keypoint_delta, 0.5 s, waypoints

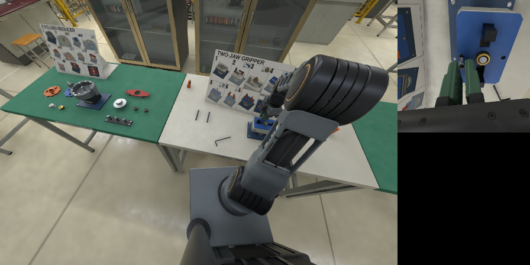R 341 548 423, 0 100 1, 0 1 -100, 9. Base. Camera 661, 0 86 51, 100 0 0

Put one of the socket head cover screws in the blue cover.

R500512500500500491500500509 B500500500
